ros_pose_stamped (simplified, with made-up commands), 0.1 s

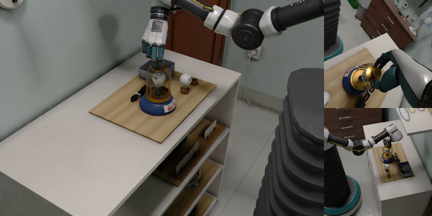R 528 -312 184, 0 0 -100, 0 100 0, 38, tips 15 20 124, 24 73 126, 6 73 125, -10 40 66, -22 39 59. Base. Camera 326 796 803, 13 -80 -58, -98 -19 3
pose: {position: {x: 0.5278, y: -0.3124, z: 0.1844}, orientation: {x: -0.001, y: 1.000, z: 0.001, w: 0.001}}
gripper: {position: 0.0382}
thumb: {thumb_x: 0.0149, thumb_y: 0.0202, thumb_z: 0.1241}
index: {index_x: 0.0239, index_y: 0.0734, index_z: 0.1257}
middle: {middle_x: 0.0060, middle_y: 0.0734, middle_z: 0.1251}
ring: {ring_x: -0.0101, ring_y: 0.0404, ring_z: 0.0658}
little: {little_x: -0.0217, little_y: 0.0386, little_z: 0.0592}
base: {forward: 0.0000, left: 0.0000, turn_left: 0.000}

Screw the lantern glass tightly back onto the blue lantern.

pose: {position: {x: 0.5284, y: -0.3119, z: 0.1842}, orientation: {x: 0.002, y: 1.000, z: 0.001, w: 0.000}}
gripper: {position: 0.0298}
thumb: {thumb_x: 0.0149, thumb_y: 0.0243, thumb_z: 0.1241}
index: {index_x: 0.0239, index_y: 0.0674, index_z: 0.1247}
middle: {middle_x: 0.0060, middle_y: 0.0684, middle_z: 0.1250}
little: {little_x: -0.0212, little_y: 0.0390, little_z: 0.0587}
base: {forward: 0.0001, left: 0.0000, turn_left: 0.000}
